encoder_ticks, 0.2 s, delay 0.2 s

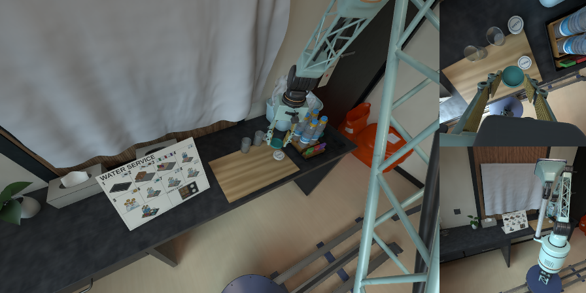R joints -20 40 109 1 31 -1, 715 255 167, -1 1 -100, 34 -94 -1, 67. Torso joints 124. Base. Camera 49 245 820, 58 30 -76, 46 -89 0
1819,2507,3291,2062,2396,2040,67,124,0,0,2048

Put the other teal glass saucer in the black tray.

1880,2486,3215,2047,2492,1993,64,124,0,0,2048
